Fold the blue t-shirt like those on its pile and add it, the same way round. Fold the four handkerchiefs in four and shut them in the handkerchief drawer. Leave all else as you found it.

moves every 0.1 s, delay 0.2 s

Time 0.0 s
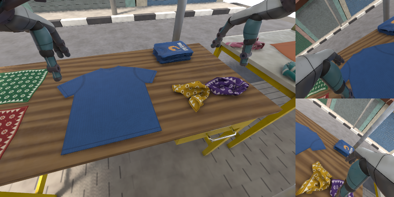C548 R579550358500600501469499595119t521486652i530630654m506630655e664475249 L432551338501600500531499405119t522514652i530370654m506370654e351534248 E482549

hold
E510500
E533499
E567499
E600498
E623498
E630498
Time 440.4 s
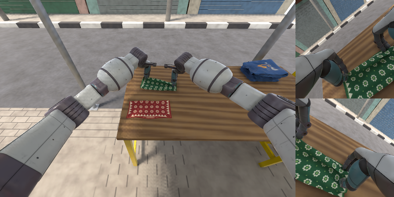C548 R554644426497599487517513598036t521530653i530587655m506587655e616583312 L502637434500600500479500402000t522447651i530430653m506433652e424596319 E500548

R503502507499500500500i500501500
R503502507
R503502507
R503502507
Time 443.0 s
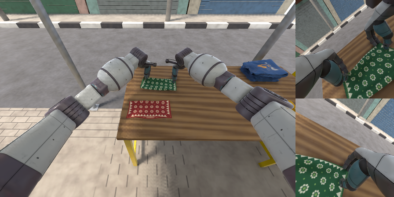C548 R557644439496599485516515597037t521530653i530587654m506587655e606581318 L502637434500600500479500402000t522447651i530430653m506433652e424596319 E500548

R502503508500501499500
R502503508i500504501
R501503506
hold
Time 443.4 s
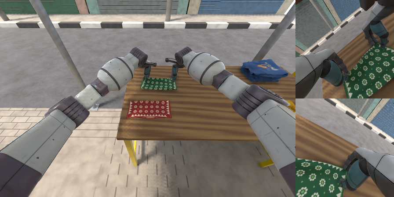C548 R557644442497599485517515597036t521530653i530587654m506587655e603581320 L502637434500600500479500402000t522447651i530430653m506433652e424596319 E500548

R502502501
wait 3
R501497501t500503500i500498501m500497500
R501494500499500500500i500498500m500498500
R500495499502497500500t500501500i500498500
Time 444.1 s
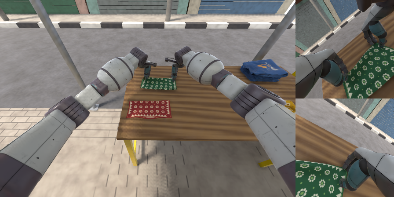C548 R557644443497599485517515597036t521530653i530586654m506587655e602580321 L502637434500600500479500402000t522447651i530430653m506433652e424596319 E500548

R497498498505493499500i500497499m500499500
R497501497508492499500t500507499i500493499m500497499
R496501497508491499500t500500501i500498500m500498500
R498501497508491499500t500502500i500499500m500499500
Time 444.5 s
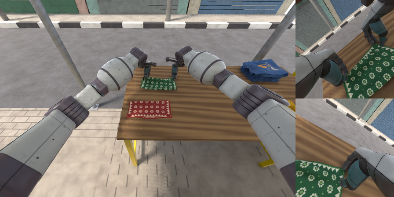C548 R557643443498599488513512598032t521532653i530585655m506584655e604580319 L501637434500600500479500402000t522447651i530430653m506433652e424595318 E500548

R496501497507492500500t500498500i500503500
R498505497505495500500t500499500
R499506499i500501500
R500504500
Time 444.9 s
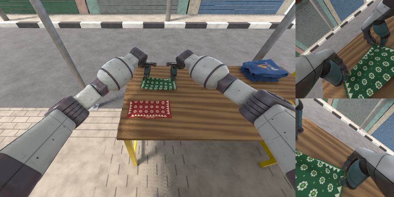C548 R556643442501600499500501600028t521534653i530582654m506583654e610583315 L501637434500600500479500402000t522447651i530430653m506433652e424595319 E500548

hold
R500501500
hold
hold
